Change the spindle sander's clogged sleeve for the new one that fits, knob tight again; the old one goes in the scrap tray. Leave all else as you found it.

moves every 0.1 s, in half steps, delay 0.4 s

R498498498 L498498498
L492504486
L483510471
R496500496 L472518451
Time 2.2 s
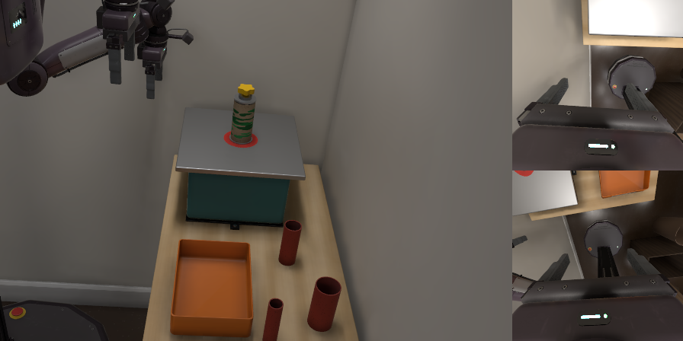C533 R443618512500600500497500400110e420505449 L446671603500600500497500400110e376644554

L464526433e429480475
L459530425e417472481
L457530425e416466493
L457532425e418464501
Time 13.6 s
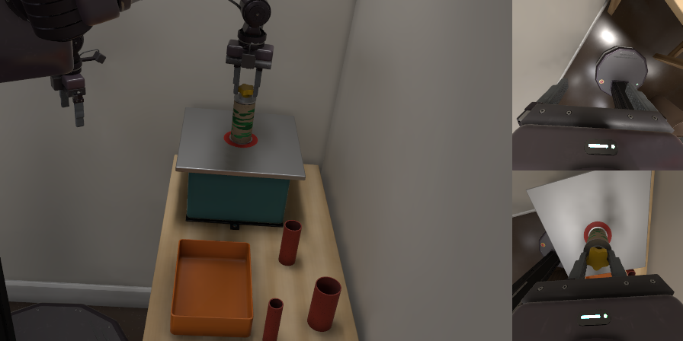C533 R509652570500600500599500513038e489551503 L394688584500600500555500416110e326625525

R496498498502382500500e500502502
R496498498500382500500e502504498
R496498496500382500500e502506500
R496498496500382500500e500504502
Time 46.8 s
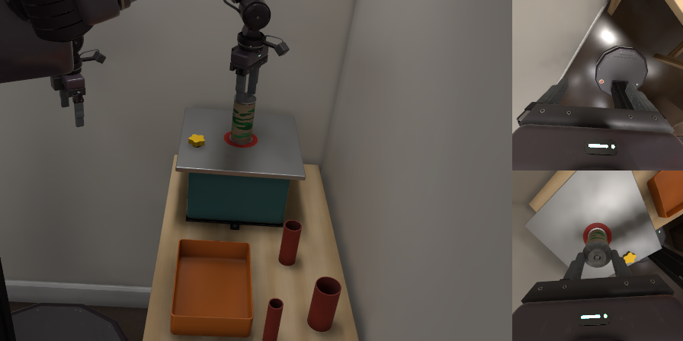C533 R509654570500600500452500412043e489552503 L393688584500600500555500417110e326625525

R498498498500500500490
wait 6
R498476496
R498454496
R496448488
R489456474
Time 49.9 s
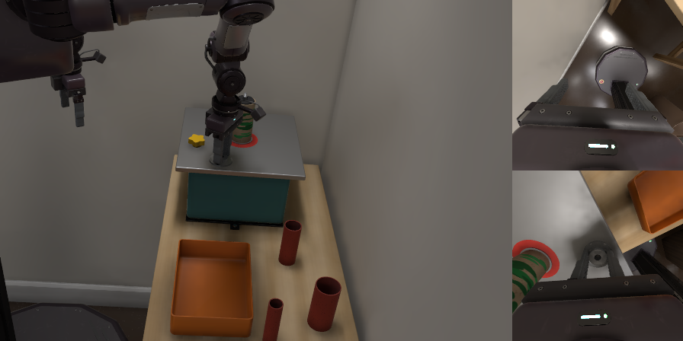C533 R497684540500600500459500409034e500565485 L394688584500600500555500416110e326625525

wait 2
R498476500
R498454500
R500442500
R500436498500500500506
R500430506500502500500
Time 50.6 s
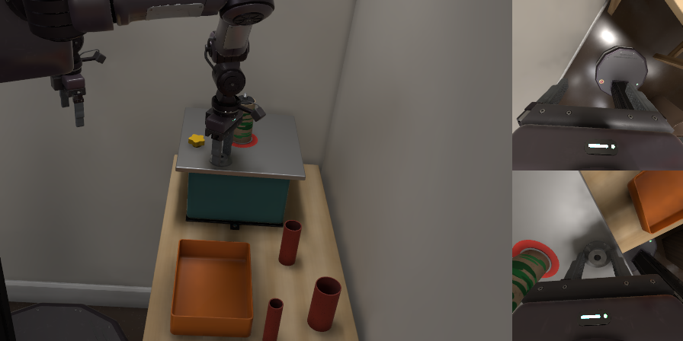C533 R497683540500600500459500409048e500563484 L394688584500600500555500417110e326625525

R504426514500504500518
R509420526500506500500
R513414536500508500525
R516424549500510500500
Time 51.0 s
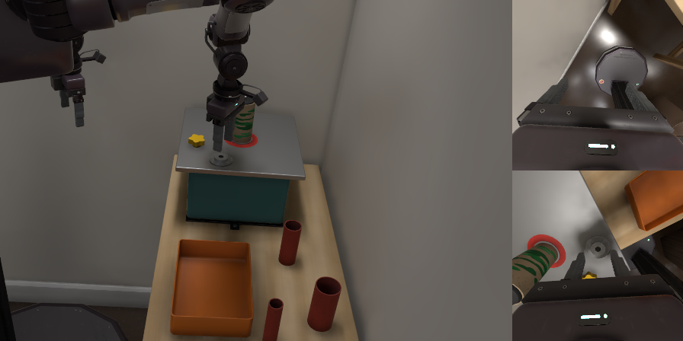C533 R497672541500600500459500409048e500557481 L394688584500600500555500416110e326625525

R522442563500512500500
R527466577498510500500
R529488583500508500500
R525512571500508498500
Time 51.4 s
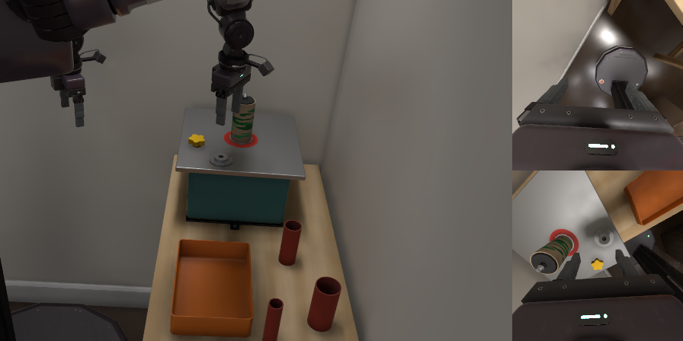C533 R499655546500600500455500410073e498549480 L394688584500600500555500417110e326625525

R520528551500506498500
R511544528
R504554508
R500560500
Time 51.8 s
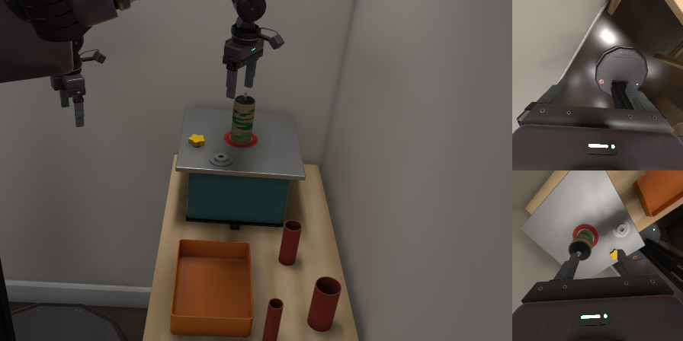C533 R505647562499600500449500414073e493548494 L394688584500600500555500417110e326625525

R500558498
R500548496
R500534496
R498518498
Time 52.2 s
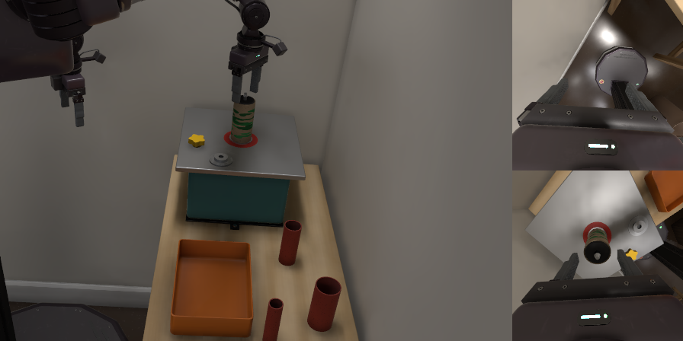C533 R508657570500600500446500416073e490558504 L393688584500600500555500416110e326625525

hold
hold
R500498496500500500477
hold
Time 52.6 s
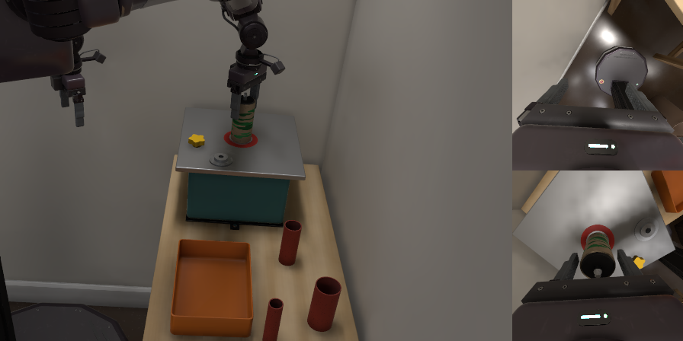C533 R509667570500600500446500416073e490562505 L394688584500600500555500417110e326625525

hold
hold
R498498498
hold
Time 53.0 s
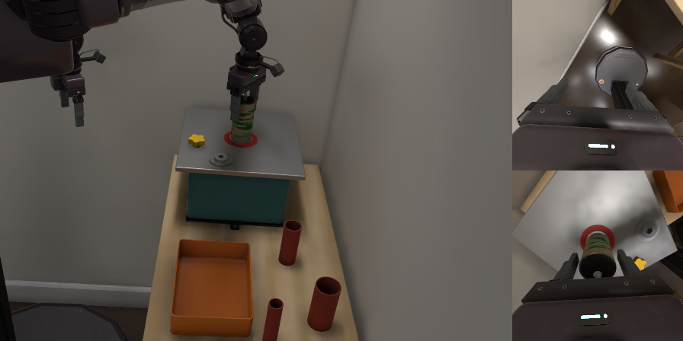C533 R509667570500600500446500416073e490563506 L393688584500600500555500417110e326625525

hold
R498498498500502500496
hold
hold
hold
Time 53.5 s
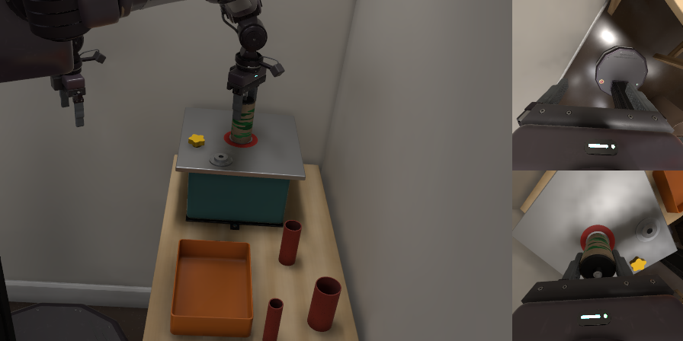C533 R509668570500600500446500416053e490563506 L393688584500600500555500417110e326625525

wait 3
R500474498
R500446498
R498424496
R498414496
R498408498
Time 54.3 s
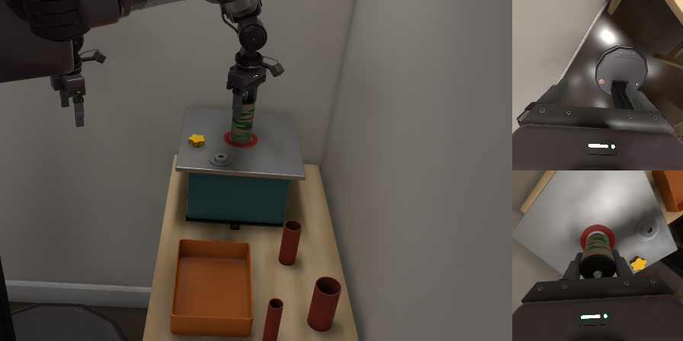C533 R509667570500600500446500416053e490563506 L393688584500600500555500416110e326625525

R498410498
R498414494
R498422486
R495442464500502500500
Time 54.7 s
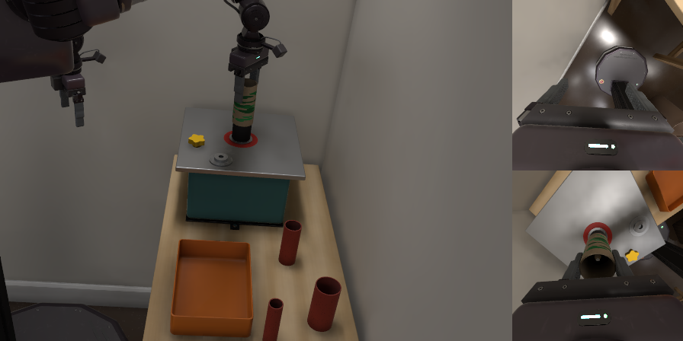C533 R509653570500600500446500416053e490554503 L393688584500600500555500416110e326625525

R492468438500504500500
R491494414500506500500
R488514400500508502500e529492411
R486534398500510502500
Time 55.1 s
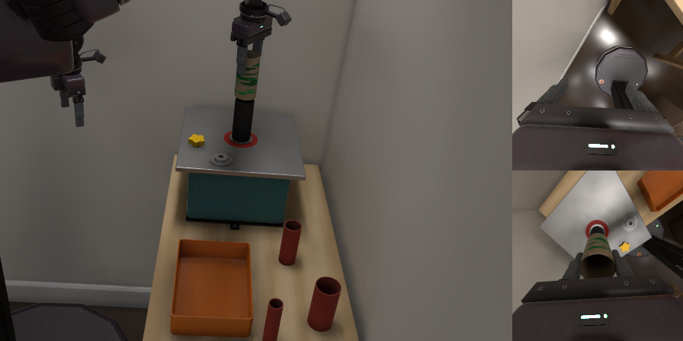C533 R508634569500600500446500416053e489543499 L393688584500600500555500417110e326625525

R487550404500510500500
R487560414500510500500
R489566416500510500500
R489570418500510500500
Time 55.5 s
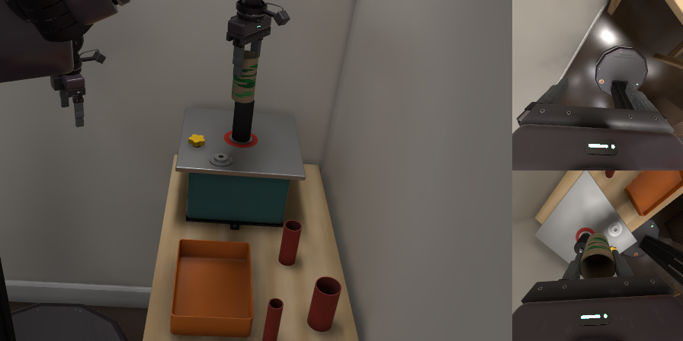C533 R506632553500600500442500419053e494539482 L393688584500600500555500417110e326625525

R487568418500510500500
R487568418500508500500e510550438
R487568418500508500500e508564430
R489570418500510500500e501574424
